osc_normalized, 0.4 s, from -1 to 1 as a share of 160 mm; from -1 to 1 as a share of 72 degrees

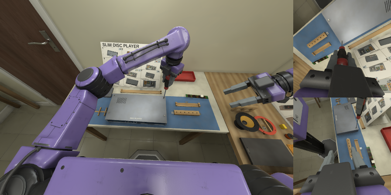R 362 -333 258, 2 71 -71, 100 -3 0, 55. L 496 -97 205, 0 0 -100, 68 73 0, 30. Base. Head 2 55. Camera 122 2 590, 57 2 -82, 4 -100 0

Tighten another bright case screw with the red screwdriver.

[0.000, 0.000, 0.000, 0.000, 0.000, 0.000, -0.18, -0.007, -0.014, 0.003, 0.000, 0.001, 0.675, 0.56, 0.000, 0.000, 0.000, 0.000, 0.000]
